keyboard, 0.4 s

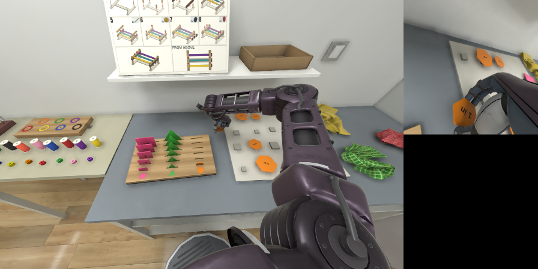R 90 487 496, -7 99 -9, 72 11 69, 38, tips 12 13 104, 20 64 105, 5 65 105, -9 35 49, -18 34 45. Base. Head -28 47. Camera 555, 0 73 68, 100 0 0

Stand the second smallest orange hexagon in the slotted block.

> a18 f4 s41 k1 e16 j2 x15
